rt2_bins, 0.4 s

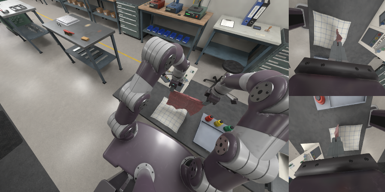R 472 -157 285, 0 1 -100, -100 1 0, 2. L 468 78 280, 0 0 -100, 100 -1 0, 2. Base. Camera 2 37 857, 46 27 -85, 51 -86 0

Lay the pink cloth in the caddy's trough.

0 128 127 128 128 128 128 253 128 127 128 128 128 128 244 132 28 125
